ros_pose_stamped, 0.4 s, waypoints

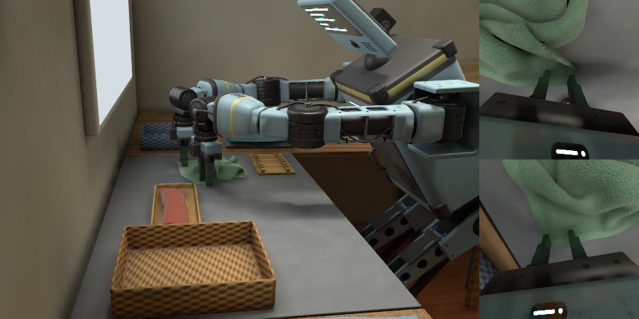R 706 -150 16, 0 0 -100, -8 100 0, 34. L 646 27 16, 0 0 -100, -36 93 0, 34. Base. Camera 725 1231 472, -14 -94 -31, -99 14 2
right_pose: {position: {x: 0.7057, y: -0.1499, z: 0.0156}, orientation: {x: -0.038, y: 0.999, z: 0.000, w: 0.001}}
right_gripper: {position: 0.0341}
left_pose: {position: {x: 0.6456, y: 0.0267, z: 0.0160}, orientation: {x: -0.185, y: 0.983, z: 0.002, w: 0.001}}
left_gripper: {position: 0.0340}
base: {forward: 0.0000, left: 0.0000, turn_left: 0.000}

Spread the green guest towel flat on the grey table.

right_pose: {position: {x: 0.7048, y: -0.1401, z: 0.0126}, orientation: {x: -0.038, y: 0.999, z: 0.000, w: 0.000}}
right_gripper: {position: 0.0242}
left_pose: {position: {x: 0.6499, y: 0.0175, z: 0.0126}, orientation: {x: -0.185, y: 0.983, z: 0.003, w: 0.000}}
left_gripper: {position: 0.0239}
base: {forward: 0.0000, left: -0.0006, turn_left: 0.000}
